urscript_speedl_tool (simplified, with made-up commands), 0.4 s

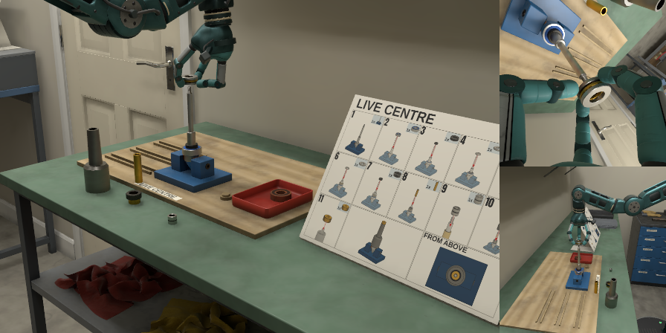R -129 304 1484, -42 85 31, -68 -53 51, 32, tips 0 -14 136, 26 15 153, -25 15 153. Camera 552, 0 32 95, 100 1 0

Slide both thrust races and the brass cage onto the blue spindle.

speedl(in_tool([-0.003, -0.010, 0.023, -0.01, -0.01, 0.00]), a=5)
rq_move(225)
set_thumb([0.000, 0.000, 0.000])
set_index([0.000, 0.000, 0.000])
set_middle([0.000, 0.000, 0.000])
